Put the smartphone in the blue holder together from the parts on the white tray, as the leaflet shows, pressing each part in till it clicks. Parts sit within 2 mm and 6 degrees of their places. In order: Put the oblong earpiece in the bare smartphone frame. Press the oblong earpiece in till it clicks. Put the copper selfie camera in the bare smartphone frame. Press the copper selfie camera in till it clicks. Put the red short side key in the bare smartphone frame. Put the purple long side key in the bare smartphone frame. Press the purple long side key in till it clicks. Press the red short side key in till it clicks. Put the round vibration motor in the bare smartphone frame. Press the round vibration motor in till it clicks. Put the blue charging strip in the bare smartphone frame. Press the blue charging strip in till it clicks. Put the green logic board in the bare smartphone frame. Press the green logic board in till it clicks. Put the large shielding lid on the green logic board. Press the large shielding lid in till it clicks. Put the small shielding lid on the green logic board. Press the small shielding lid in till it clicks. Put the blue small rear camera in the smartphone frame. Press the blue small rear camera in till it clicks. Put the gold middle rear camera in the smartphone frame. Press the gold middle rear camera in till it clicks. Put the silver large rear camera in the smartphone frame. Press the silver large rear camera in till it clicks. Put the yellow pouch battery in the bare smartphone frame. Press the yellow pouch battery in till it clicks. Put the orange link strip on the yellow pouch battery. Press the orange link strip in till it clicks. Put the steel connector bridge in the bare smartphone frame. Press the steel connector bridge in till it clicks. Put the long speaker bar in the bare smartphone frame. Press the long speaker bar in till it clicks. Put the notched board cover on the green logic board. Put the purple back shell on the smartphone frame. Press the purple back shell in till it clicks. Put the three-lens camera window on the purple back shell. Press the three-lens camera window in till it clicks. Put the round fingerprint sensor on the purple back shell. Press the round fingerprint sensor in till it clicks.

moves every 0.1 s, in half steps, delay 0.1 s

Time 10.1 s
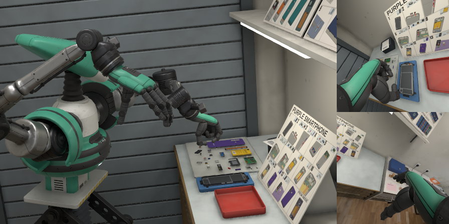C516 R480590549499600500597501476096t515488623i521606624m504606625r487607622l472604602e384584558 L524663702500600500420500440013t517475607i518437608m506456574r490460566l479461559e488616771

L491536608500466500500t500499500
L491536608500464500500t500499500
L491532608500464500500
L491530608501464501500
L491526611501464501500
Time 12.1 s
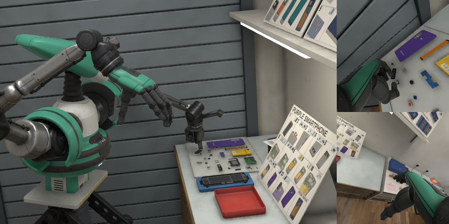C516 R480590549499600500597501476096t515488623i521606624m504606625r487607622l472604602e384584558 L518694783500600500505500400009t518470606i518436608m506456574r490460566l479461559e448622798

L500504500500498500500
L499516499
L496526499
L496528499500498500500
L497522500
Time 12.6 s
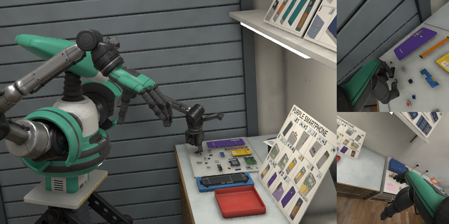C516 R480590549499600500597501475096t515488623i521606624m504606625r487607622l472604602e384584558 L517698783500600500506500400009t518470606i518436608m506456574r490460566l479461559e449622797

L499516499
L499510499
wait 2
L500500500
hold
Lt500496500i501504500
Lt500495500i501505500
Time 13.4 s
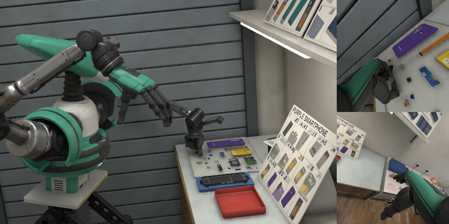C516 R480590549499600500597501475096t515488623i521606624m504606625r487607622l472604602e384584558 L517701783500600500507500400009t518470606i518436608m506456574r490460566l479461559e450622797

Li500505500
Li500505500
Lt500502500i500501500
Lt500501499i500502499r500500499
Lt500498498i500503498m500500497r500500497l500500497
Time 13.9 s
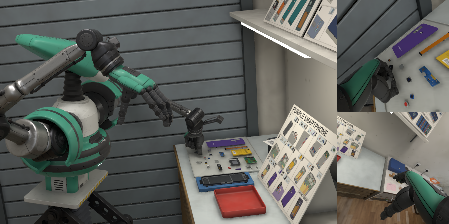C516 R480590549499600500597501475096t515488623i521606624m504606625r487607622l472604602e384584558 L517701783500600500507500400003t518467607i518441608m506456574r490460566l479461559e450622797

Lt500496498i501504498
L500498500m500500497r500500497
L500496500m500500497r500500497l501499498
L500492500i500504499m500500497l501499498
L500486500m500500497r500500497l500499498
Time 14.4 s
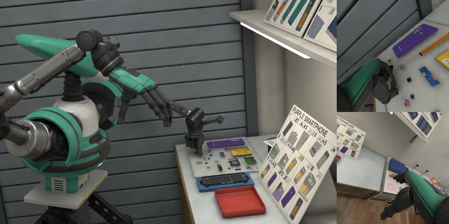C516 R480590549499600500597501475096t515488623i521606624m504606625r487607622l472604602e384584558 L517701783500600500507500400002t518466606i519442608m506456570r490460562l479460556e450622797

L500482500m500500497l500500498
L499478501
L499480501m500499498r500499498l500499498
hold
L500496500
